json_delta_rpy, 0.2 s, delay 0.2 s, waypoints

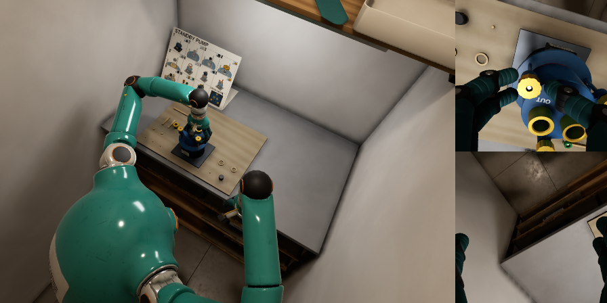R 325 -180 358, 0 0 -100, 0 100 0, 126, tips 0 -75 146, 12 74 147, -12 74 147. L 411 273 182, 0 0 -100, -67 74 0, 26, tips 0 22 145, 12 -21 147, -12 -21 147. Base. Camera 72 -377 1145, 36 45 -82, 87 -49 11

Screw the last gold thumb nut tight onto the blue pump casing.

{"left": {"position": {"x": 0.0, "y": 0.0, "z": 2.0}, "rotation": {"roll": 0.0, "pitch": 0.0, "yaw": 11.5}, "grip": 0.22, "thumb": {"thumb_x": 0.0, "thumb_y": -0.2, "thumb_z": 0.0}, "index": {"index_x": 0.0, "index_y": -1.1, "index_z": 0.0}, "middle": {"middle_x": 0.0, "middle_y": -0.7, "middle_z": 0.0}}}
